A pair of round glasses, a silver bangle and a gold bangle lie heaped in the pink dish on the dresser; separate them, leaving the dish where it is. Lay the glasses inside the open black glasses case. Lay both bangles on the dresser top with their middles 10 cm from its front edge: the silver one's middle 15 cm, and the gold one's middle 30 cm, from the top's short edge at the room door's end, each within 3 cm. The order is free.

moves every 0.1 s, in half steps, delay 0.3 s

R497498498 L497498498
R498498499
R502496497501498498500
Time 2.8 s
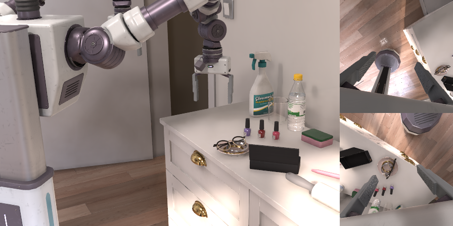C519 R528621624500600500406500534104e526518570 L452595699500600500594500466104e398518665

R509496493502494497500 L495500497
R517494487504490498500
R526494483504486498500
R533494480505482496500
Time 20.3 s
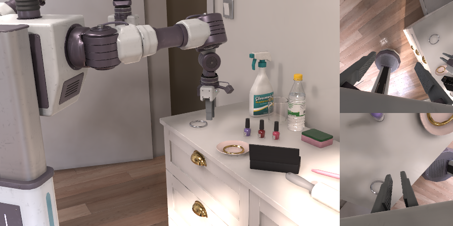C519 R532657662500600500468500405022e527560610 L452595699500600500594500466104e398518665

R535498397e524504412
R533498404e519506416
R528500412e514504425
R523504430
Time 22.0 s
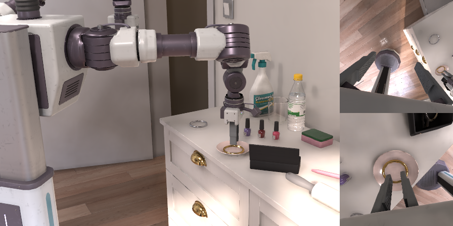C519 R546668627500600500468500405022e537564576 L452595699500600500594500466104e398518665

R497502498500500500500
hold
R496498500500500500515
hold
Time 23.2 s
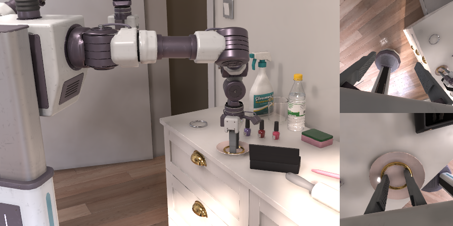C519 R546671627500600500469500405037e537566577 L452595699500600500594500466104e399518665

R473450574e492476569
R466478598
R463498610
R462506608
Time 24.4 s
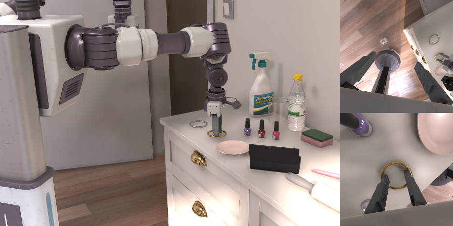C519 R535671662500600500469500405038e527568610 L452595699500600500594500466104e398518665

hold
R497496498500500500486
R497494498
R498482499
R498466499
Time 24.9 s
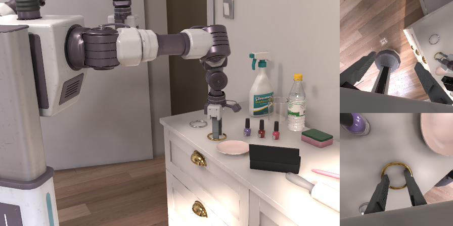C519 R535672662500600500469500405037e527569610 L452595699500600500594500466104e398518665

R497440498
R497420498500500500540
R497410498500500500540
R497414498500500500540e499452497
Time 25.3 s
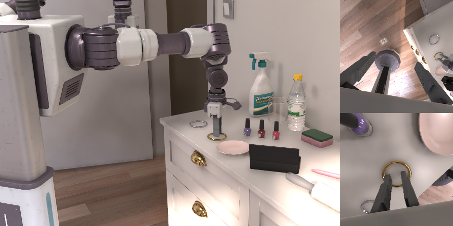C519 R535666662500600500469500405024e528566609 L452595699500600500594500466104e399518665

R497426498500500500540e498450499
R497440498500500500540e495456504
R497458498500500500540e495470504
R498474496498500499540
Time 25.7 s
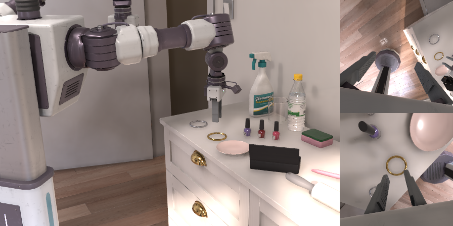C519 R535651662500600500469501405046e529555606 L452595699500600500594500466104e399519665

R497488498500500500536
R497494498
hold
hold
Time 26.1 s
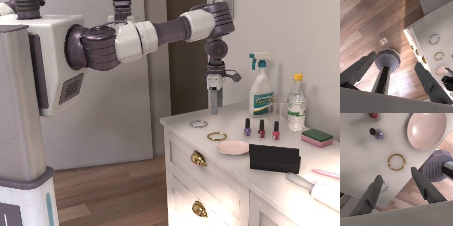C519 R535643662501600500469500405082e529551605 L452595699500600500594500466104e399518665

hold
hold
hold
hold
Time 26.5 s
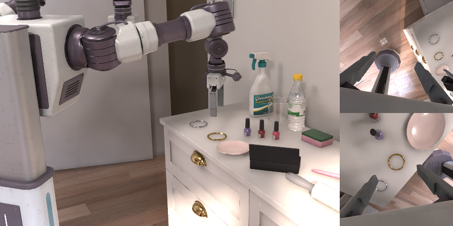C519 R535643662500600501469501405104e529551605 L452595699500600500594500466104e399518665

hold
hold
hold
hold
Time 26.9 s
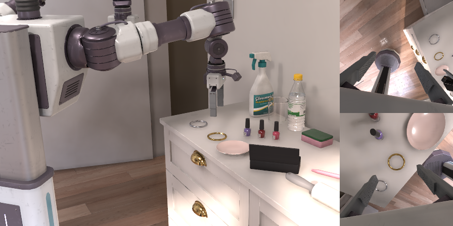C519 R535643662500600501469501405104e529551605 L452595699500600500594500466104e399518665

hold
hold
hold
hold
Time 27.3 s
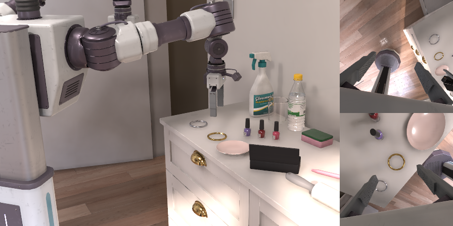C519 R535643662500600501469501405104e529551605 L452595699500600500594500466104e399518665

done
